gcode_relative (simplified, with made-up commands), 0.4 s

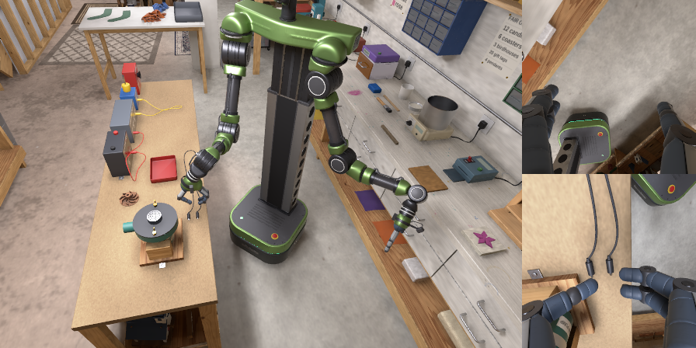R 607 -72 913, 6 9 -99, -69 73 3, 25, tips 0 -22 130, 12 20 130, -12 20 130. L 227 740 848, 7 6 -100, 99 -15 7, 126, tips 0 75 145, 12 -74 147, -12 -74 147. Base. Camera 1210 597 1972, -62 -35 -70, -54 84 5

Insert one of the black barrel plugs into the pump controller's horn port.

T1 G91 G1 X0.9 Y1.4 Z-15.3 A-0.3 B0.5 C0.0 S24.7
T2 G91 G1 X-0.1 Y-0.2 Z0.2
